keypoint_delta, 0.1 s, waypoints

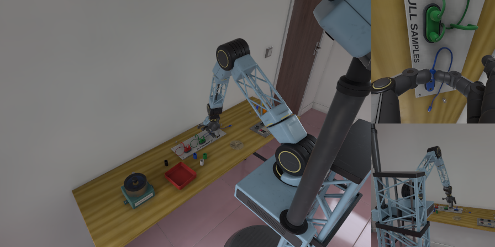R 135 1000 1243, -4 96 29, -60 -26 76, 4, tips 0 -15 158, 30 100 174, 0 12 161, -30 99 174. Base. Camera 1051, -3 59 81, 100 5 0

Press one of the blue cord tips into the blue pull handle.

R511497508476501490483503484t500514491i500495503m500479486r500496502 B500500500
